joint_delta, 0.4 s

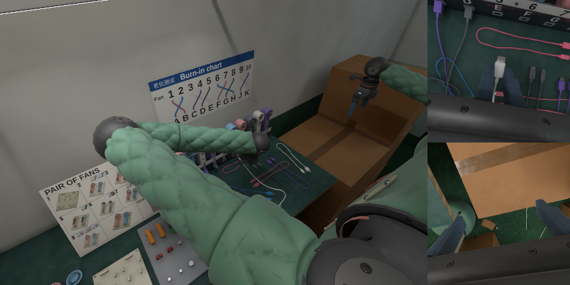R joints -34 63 42 118 72 -104 9, 462 -700 245, 0 0 -100, 0 -100 0, 110. L joints 88 16 -117 116 -132 73 -71, 629 -101 112, 45 -3 -89, -7 -100 0, 15. Torso joints 795. Base. Camera 122 372 842, 64 -40 -66, -57 -82 -5

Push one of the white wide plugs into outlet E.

R500500500499500501499500 L466493481397474446479485
